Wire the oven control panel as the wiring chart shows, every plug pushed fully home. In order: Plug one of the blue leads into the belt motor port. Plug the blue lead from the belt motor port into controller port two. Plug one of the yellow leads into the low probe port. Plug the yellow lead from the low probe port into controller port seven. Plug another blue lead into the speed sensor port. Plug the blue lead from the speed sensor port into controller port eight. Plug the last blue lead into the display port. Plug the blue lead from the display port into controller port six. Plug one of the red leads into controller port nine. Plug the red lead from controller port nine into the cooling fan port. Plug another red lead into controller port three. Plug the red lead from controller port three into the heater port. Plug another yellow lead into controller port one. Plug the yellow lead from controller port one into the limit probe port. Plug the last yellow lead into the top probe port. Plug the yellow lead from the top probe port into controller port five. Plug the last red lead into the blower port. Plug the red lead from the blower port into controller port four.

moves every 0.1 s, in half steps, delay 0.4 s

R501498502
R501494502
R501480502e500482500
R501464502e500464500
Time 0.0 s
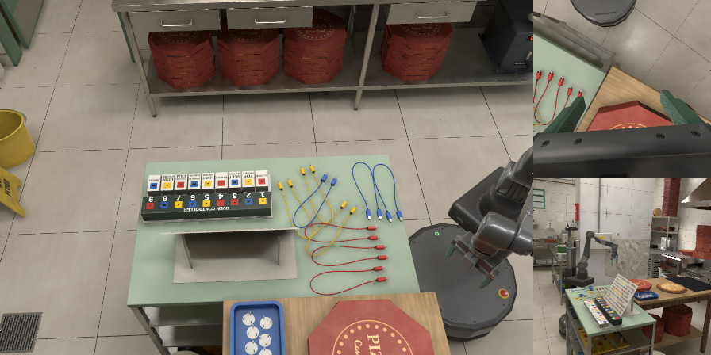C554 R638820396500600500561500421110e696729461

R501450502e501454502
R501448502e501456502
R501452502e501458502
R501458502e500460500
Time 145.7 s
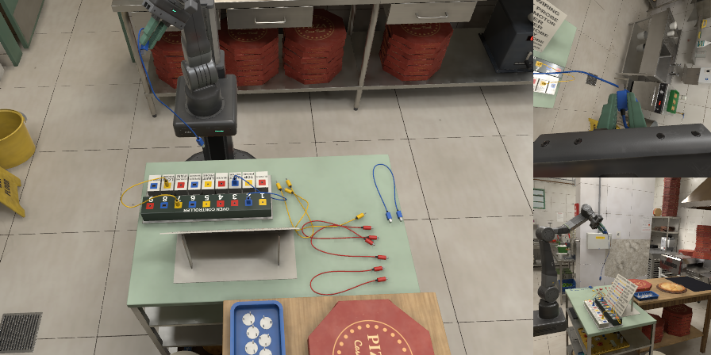C554 R416704500442565452443425467014e429710605

hold
hold
hold
R501500502
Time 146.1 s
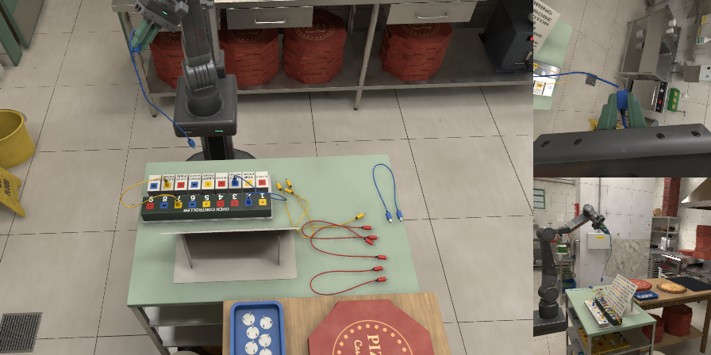C554 R412704499441565452442425469014e429710604

R501502502
hold
hold
hold
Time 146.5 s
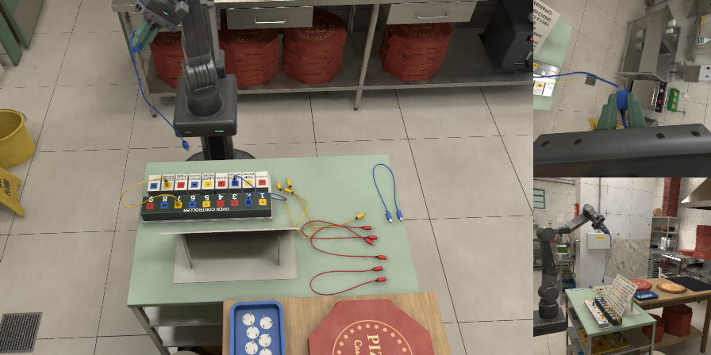C554 R412704499441565452442425469014e429710604

hold
hold
hold
hold
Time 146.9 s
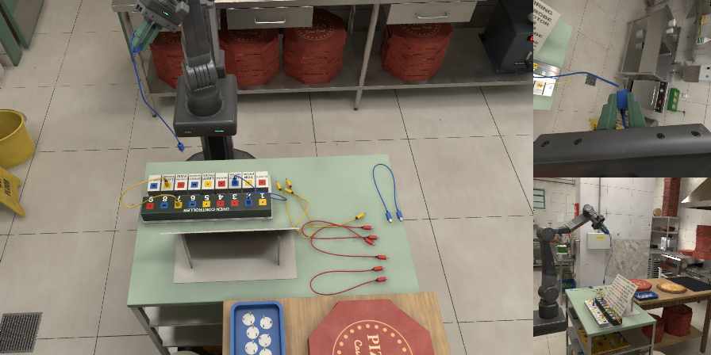C554 R412704499441565452442425469014e429710604

R484498488
R468498477
R462500469496504498500
R463500468493510495500
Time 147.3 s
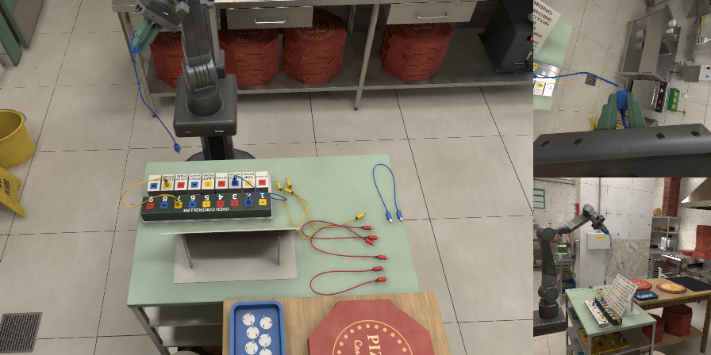C554 R412704499441565452442425469014e429710604

R464500461491512492500
R465500451487512489500
R464502440480508488500
R462502432474504487500
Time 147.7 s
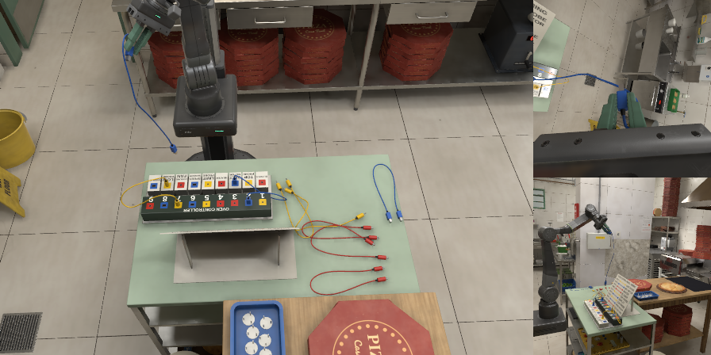C554 R407704495441565452441425470014e430710601

R465506426468500484500
R472508417464494481500
R477510410461490480500
R483512404459486480500
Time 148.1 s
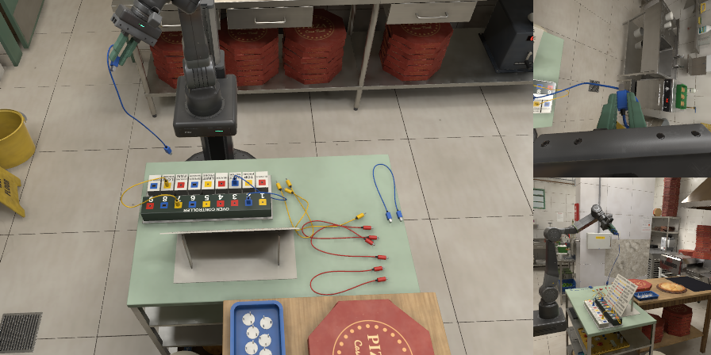C554 R398705482443564449433428484014e431711591

R490518400456484479500
R494520400455482477500
R499524402456482475500
R503530404458484475500
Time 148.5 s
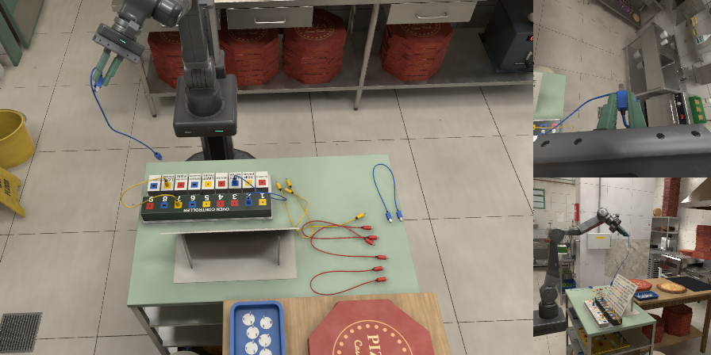C554 R392706466452558434424435497014e430711587

R506540409471488482500
R507548415485492490500
R511552422497494495500
R511552430502496499500
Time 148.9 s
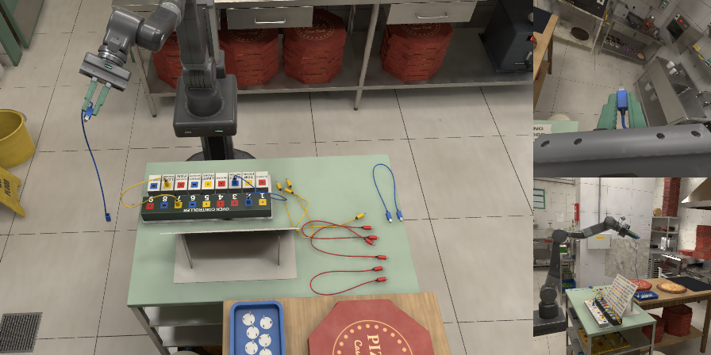C554 R390711444470540413414449506014e428712581

R510548437504498500500
R508544445504498500500
R508538457
R506534467502498499500
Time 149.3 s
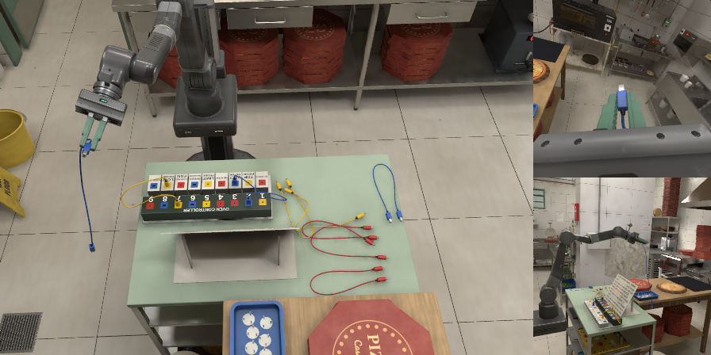C554 R391721425479531407409458507014e427716568

R506528474
R505522476
R504510479501500502500
R504502482
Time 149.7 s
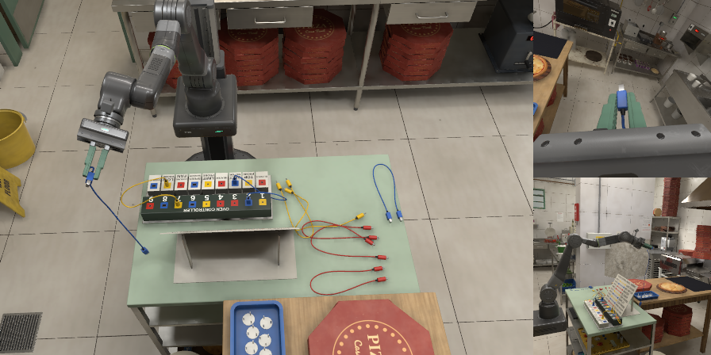C554 R392731412480534408409458504014e426721556

R504498491
hold
hold
hold
